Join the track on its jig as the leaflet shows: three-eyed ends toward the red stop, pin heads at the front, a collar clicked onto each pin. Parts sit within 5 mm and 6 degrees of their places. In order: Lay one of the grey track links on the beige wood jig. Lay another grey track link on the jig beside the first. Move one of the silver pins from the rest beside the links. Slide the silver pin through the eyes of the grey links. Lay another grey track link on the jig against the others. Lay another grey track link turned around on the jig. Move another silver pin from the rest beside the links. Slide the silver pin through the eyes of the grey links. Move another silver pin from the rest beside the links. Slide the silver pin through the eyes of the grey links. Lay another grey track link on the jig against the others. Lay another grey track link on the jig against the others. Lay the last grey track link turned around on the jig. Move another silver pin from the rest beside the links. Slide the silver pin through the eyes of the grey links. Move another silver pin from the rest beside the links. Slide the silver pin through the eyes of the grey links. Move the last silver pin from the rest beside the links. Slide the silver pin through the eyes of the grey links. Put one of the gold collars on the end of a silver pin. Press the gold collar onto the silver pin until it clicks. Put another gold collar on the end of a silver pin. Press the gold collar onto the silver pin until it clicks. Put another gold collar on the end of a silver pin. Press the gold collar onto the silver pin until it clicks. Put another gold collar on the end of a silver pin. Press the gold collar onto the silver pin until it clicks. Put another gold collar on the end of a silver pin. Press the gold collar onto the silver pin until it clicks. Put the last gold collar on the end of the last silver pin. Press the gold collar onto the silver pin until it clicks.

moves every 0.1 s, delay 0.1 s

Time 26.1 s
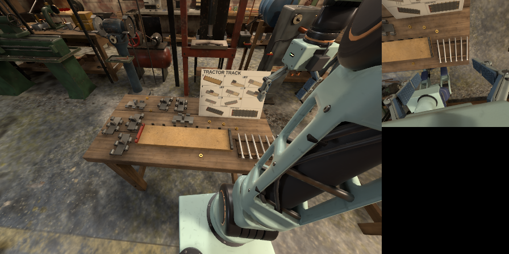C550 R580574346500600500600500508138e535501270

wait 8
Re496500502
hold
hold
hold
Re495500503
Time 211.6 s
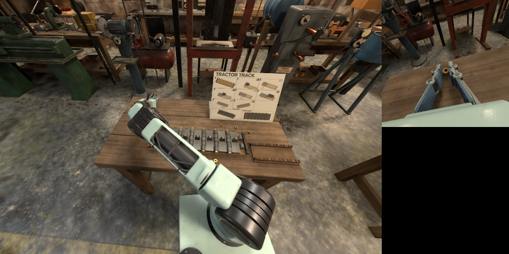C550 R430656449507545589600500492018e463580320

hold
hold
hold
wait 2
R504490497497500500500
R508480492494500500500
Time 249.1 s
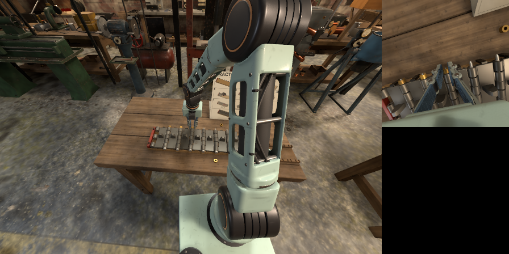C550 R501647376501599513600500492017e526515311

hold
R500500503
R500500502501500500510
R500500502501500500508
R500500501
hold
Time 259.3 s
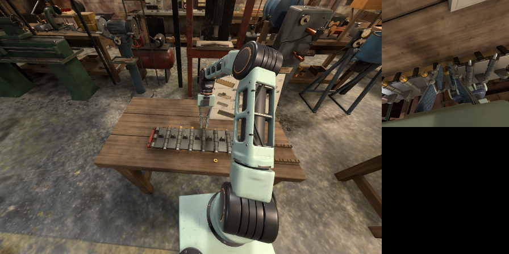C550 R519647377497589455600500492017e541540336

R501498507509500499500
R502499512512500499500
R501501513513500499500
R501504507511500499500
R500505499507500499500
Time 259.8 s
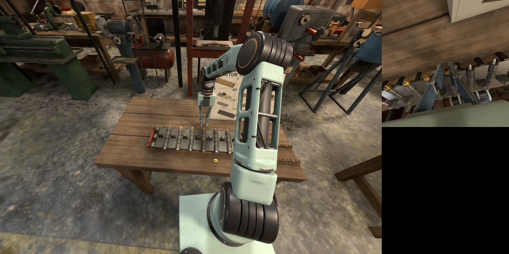C550 R519647381498596473600500492017e541532329

R500504498503500500500
hold
hold
hold
R500500498
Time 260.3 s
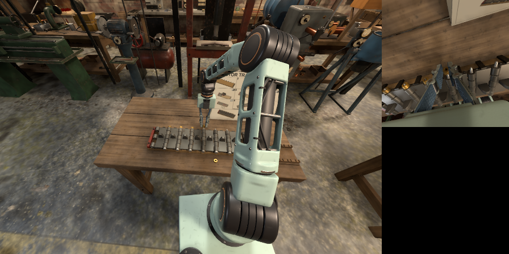C550 R519648381498597477600500492017e541530328

R500500497
R500500497
R499500497
R499500497
R499500496
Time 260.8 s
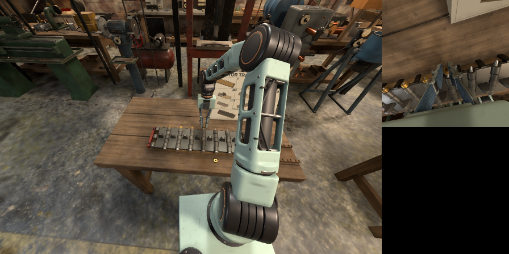C550 R519649379498597477600500492017e541529327

R500501497
R500502498
R500502498499500500500
R500502498497500500500
R500503497492500501500
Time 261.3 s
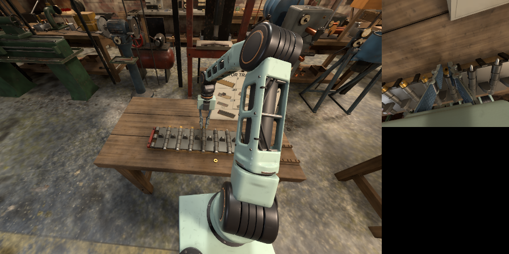C550 R519649378498597476600500492017e541530328

R500504498487500501500
R500503498487500501500
R500502497489500501500
R500501496
R500500497500500500500
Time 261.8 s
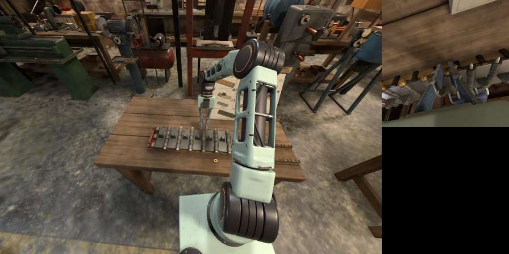C550 R519650376496590456600500492017e541540336

R500499497507500499500
R500498499514500499500
R500499500514500499500e503474478
R500499501511500499500
R500499502510500499500
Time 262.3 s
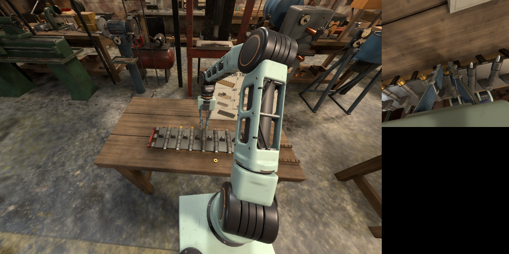C550 R519649376498596473600500492017e542529327

R500499503509500499500
R500500502506500500500
hold
hold
R500500502
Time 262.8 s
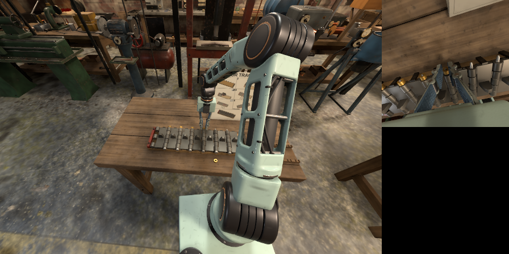C550 R519649376499599483600500492017e541525323

R500500501501500500510
R500500501501500500507
hold
hold
hold
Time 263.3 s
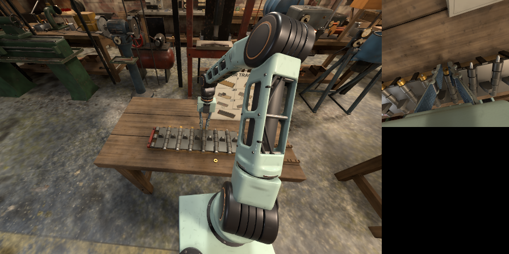C550 R519649376499599484600500492020e541525323

hold
R500499499
R500492499505500499500
R500485498510500499500
R499486497513500499500
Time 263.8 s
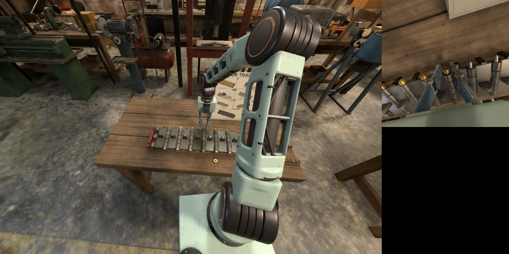C550 R519646376500600491600500492024e540520317

R500492498513500499485
R500496499512500499500
R500499500511500499500
R500504499507500500500
R500509499
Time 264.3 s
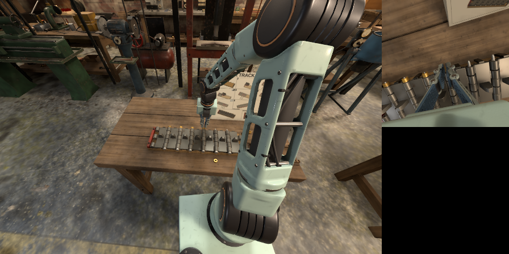C550 R519644375501599513600500492007e537513307

R500512500500500500500
R500513500
R500514500
hold
hold
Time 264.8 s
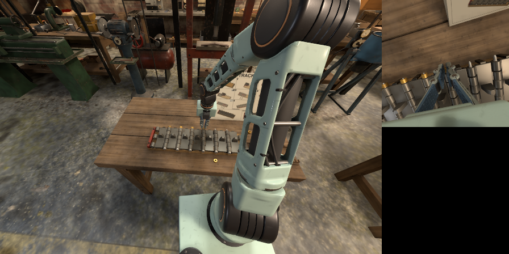C550 R519645376501599513600500492008e536513309

R502515497500500508500
R503517495501500516500
R503517495501500519500
R501517495500500519500
R500517495500499519500
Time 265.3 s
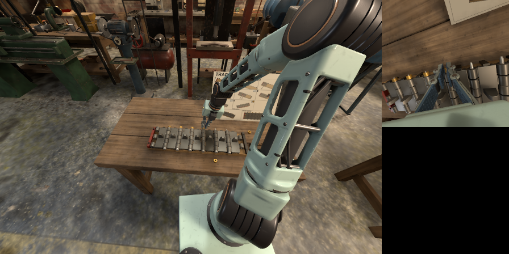C550 R520646375475596516596526493008e556516307

R498516495500499516500
R494515495499500503500
R490514495497500488500
R489514495497499481500e444486513
R491514495497499480500e445491512
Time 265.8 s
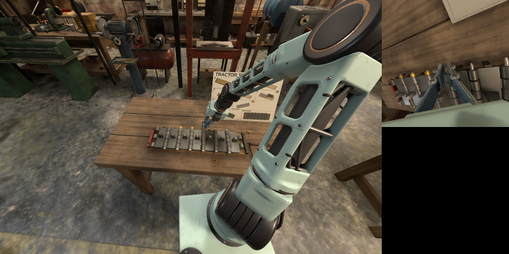C550 R520646375477596516597524493009e554515307

R492515495497500480497
R493515494497500481507
R495516494496500482500
R496516494496500482500
R497516494497500482500
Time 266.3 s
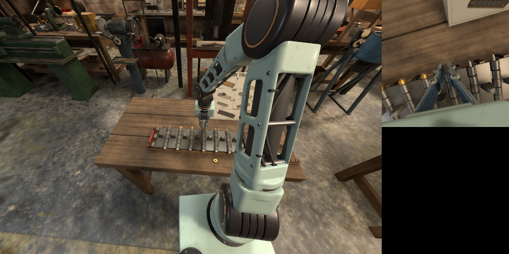C550 R518645375514598513599487492009e528513309

R499517494497501482500
R500517494496501482500
R502516494497501485500
R506515494498501498500
R510513493499500512500
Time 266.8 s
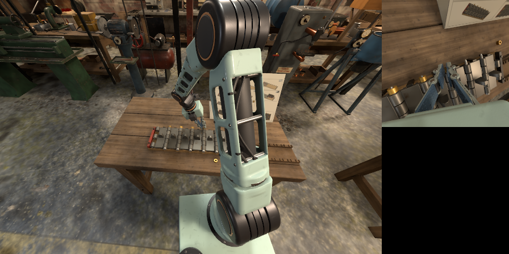C550 R517646375539592511592462492009e515518313

R510513493499500519500
R509514493499501519500
R507515493499501518500
R506516493499500518500
R505516493499500518500
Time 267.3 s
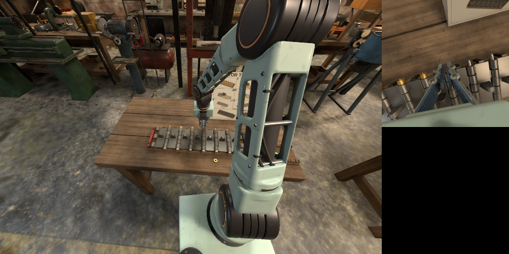C550 R519645375502599514600499493009e534512308

R504516494499500517500
R502517494499500518500
R500516494499500515500
R496516494498500502500
R493514495497500488500
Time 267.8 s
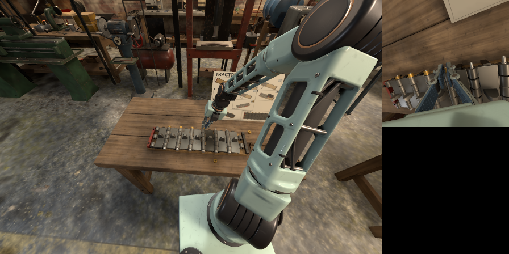C550 R519646375477596516597524493009e551515306

R493508497497500481500
R496502500497500482500
R498500501498500490500
R500500501499500497517
R501500501
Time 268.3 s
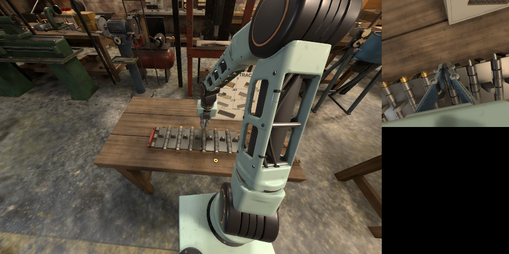C550 R519645374501599512600500492008e535512307

hold
hold
R500501500
R500504500
R500506500e503503504
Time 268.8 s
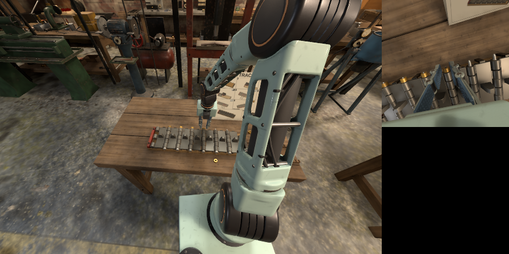C550 R519645374501599512600500492025e535513307

R500506500e503502504
R500504500e501501503
hold
hold
R500501500500500500475
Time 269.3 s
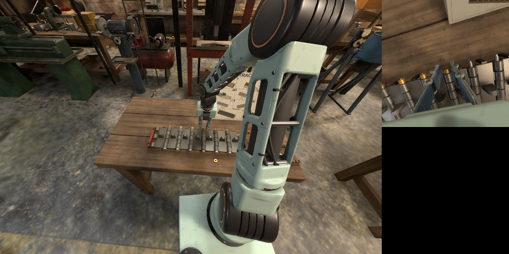C550 R519647374501599512600500492025e535513308

hold
hold
hold
hold
hold
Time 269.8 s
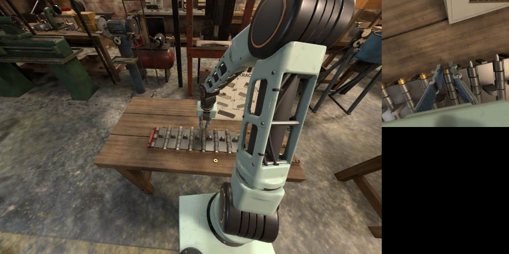C550 R519647374501599512600500492017e535513309

R500500501
R500500502
R500500503
R501500504
R501500505501500500500
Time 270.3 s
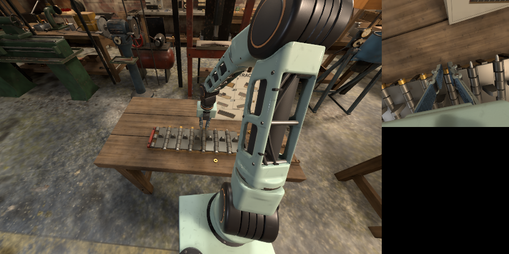C550 R519647375501599512600500492017e536514309

R501500506
hold
hold
R500500503
R500500502501500500510
R500500502501500500508
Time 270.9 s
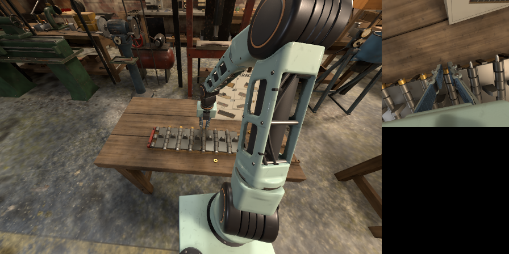C550 R519647375501599512600500492017e536514309

hold
hold
R500498500
R500489501
R500479502
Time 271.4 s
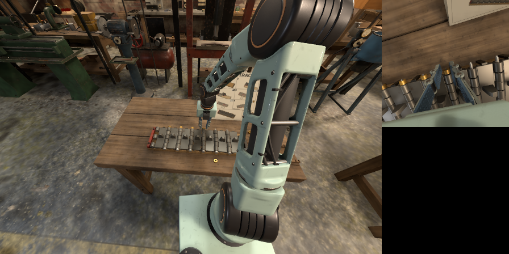C550 R519645375501599513600500492025e536513308

R501472501
R500470501
R500475501
R500483501
R500491501
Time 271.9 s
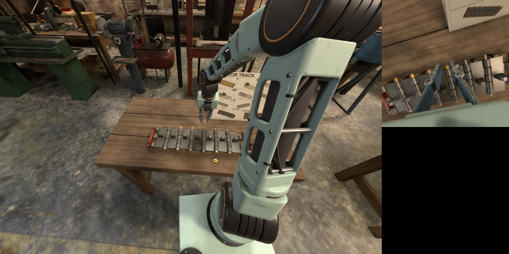C550 R519631376501599513600500492025e536509300

hold
hold
hold
B499499500
B496494500
B492487500
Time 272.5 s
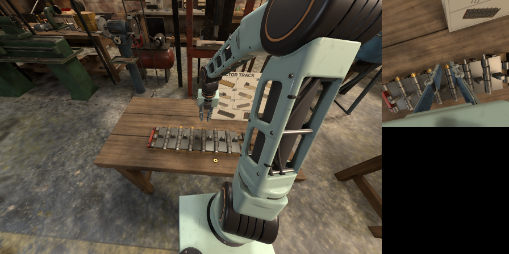C550 R519631376501599513600500492025e536508299

B487480500
B484475500
B481471500
B479468500
B478467500
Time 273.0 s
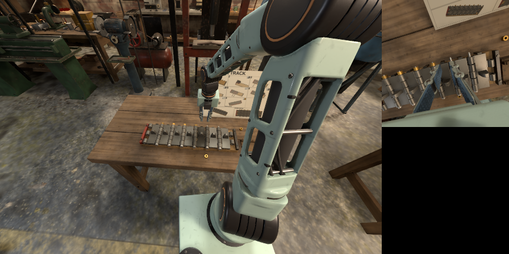C550 R519631376501599513600500492025e536508299

B478467500
B479468500
R499500500 B480470500
B483474500
B487480500
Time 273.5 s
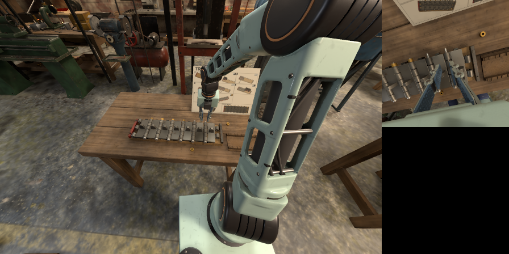C550 R519631376501599513600500492025e535508299

B491486500
B495492500
hold
hold
hold
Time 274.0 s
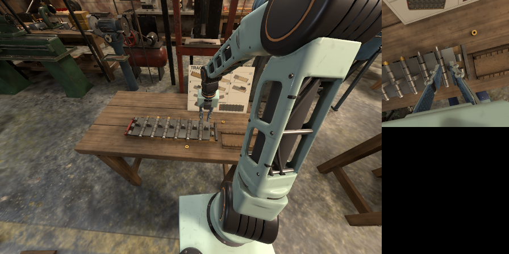C550 R519631376501599513600500492025e536508299

hold
hold
R503500502502495500509
R507501504504490500500
R511501505506487500500
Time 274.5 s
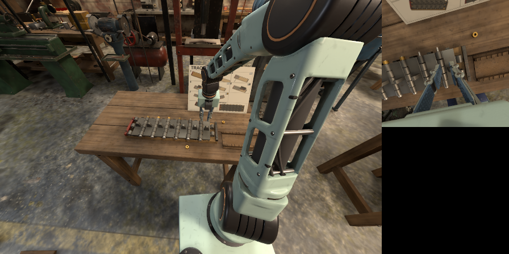C550 R520631377500599516600500500033e537508298

R512501506507485501500
R513501506507483501500
R514502506507483501500
R512502506507483502500
R512501507507483503500
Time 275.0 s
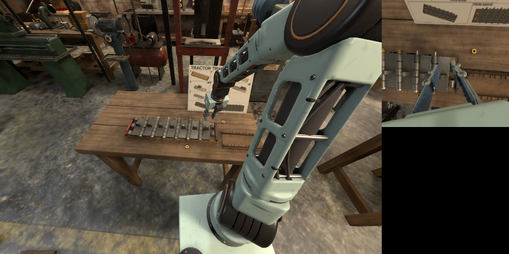C550 R527632380491596527595500531034e544508295

R513501507507483503500
R513501506506483503500
R512502506506483504500
R512502507506483504500
R513501507506483505500
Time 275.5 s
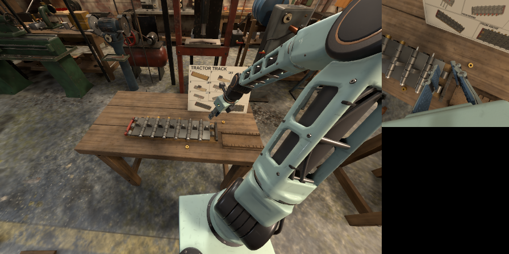C550 R535633384475591533580500560034e562512294

R512500506506483505500
R512501506506483505500
R513501506505483506500
R513502506504484506500
R512502506504484506500
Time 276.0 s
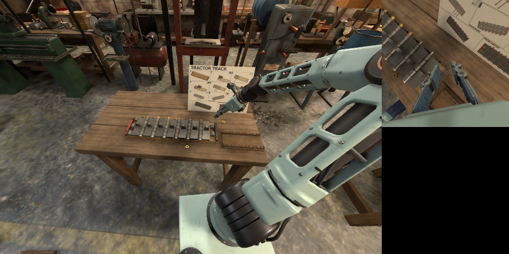C550 R541633387456584531557500582034e585526293

R512502506504483507500
R513502506504483507500
R513503506503483507500
R512503506502483507500
R512504506502484506500
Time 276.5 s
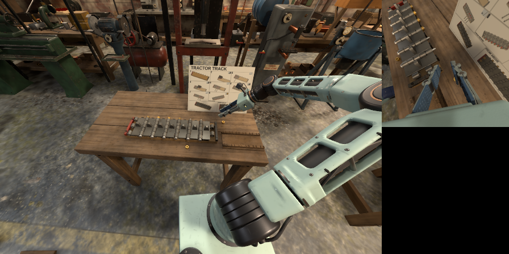C550 R549634390438576518527500596034e600545298

R511505505502485506500
R508506504501488505500
R506507503500492504500
R503505501
R500502500500499500500
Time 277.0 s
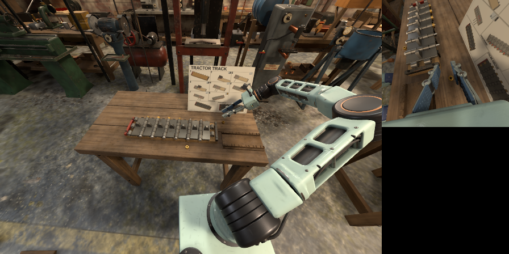C550 R553637392429570506509500600034e603559305

hold
hold
R502507500500500504500
R503514500501500508500e512528498
R505520501501501512500e514539498
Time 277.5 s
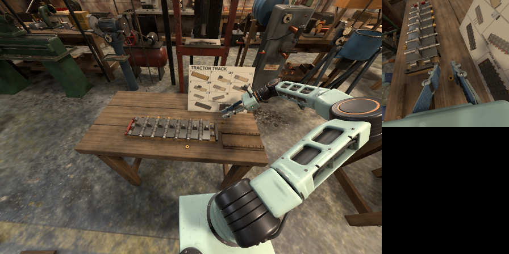C550 R553640392425566506508500600034e605564305

R505523501501501514500
R505523501501500514500
R505521501501500512500
R503516500501500508500
R501513500501500505500
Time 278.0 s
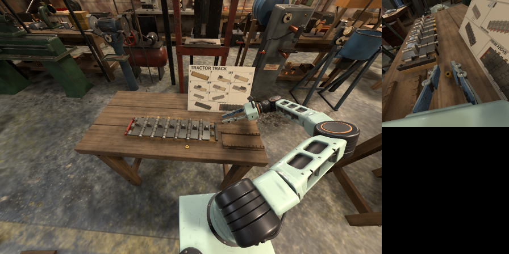C550 R556651392412547507508500600034e608585306

R500511500
R500510500
R500506500
hold
hold
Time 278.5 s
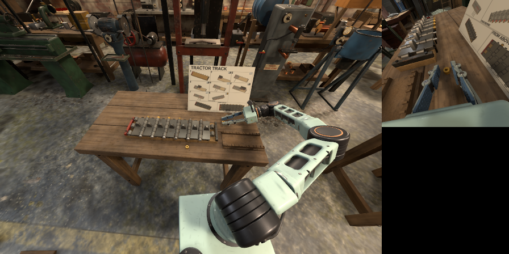C550 R556655392411545507508500600034e608589307

R500500500500500500466
hold
hold
hold
hold
hold
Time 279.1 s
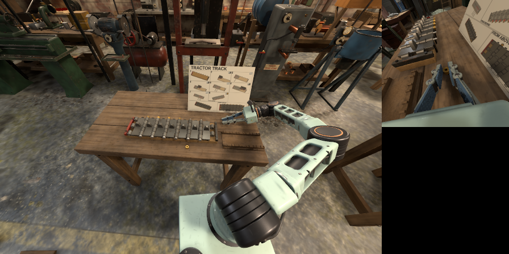C550 R556655392411545507508500600018e608589307

hold
hold
R498485501500502499500
R496472502500504497500
R490473501499508492500
